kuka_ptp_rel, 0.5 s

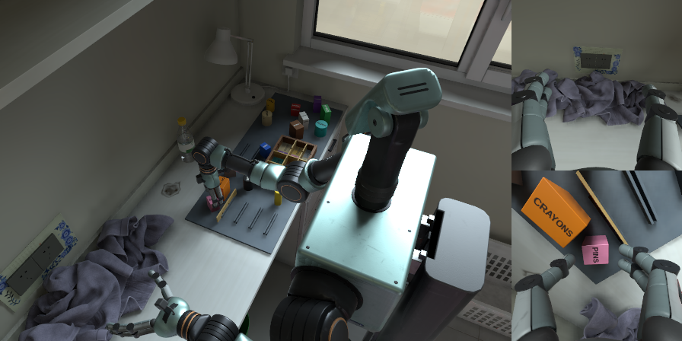R joints 32 2 61 2 -93 -146, 586 -256 78, 0 0 -100, -82 58 0, 61, tips 0 -40 145, 12 38 147, -12 38 146. L joints -29 6 138 -3 -30 98, 481 248 315, 98 0 -19, 0 -100 0, 126, tips 0 75 145, 12 -74 147, -12 -74 147. Torso joints 810. Base. Camera 42 474 1210, 30 -60 -74, -90 -44 -1

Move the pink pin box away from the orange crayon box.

R: PTP_REL {A1 0.58, A2 -0.12, A3 -4.22, A4 -0.15, A5 3.62, A6 0.25}
R: GRIP(44.5)
R: SET_thumb({thumb_x 0.0, thumb_y 5.3, thumb_z 0.1})
R: SET_index({index_x 0.0, index_y -6.2, index_z 0.1})
R: SET_middle({middle_x 0.0, middle_y -6.0, middle_z 0.1})
L: PTP_REL {A1 -0.07, A2 0.06, A3 0.04, A4 -0.05, A5 0.04, A6 0.11}
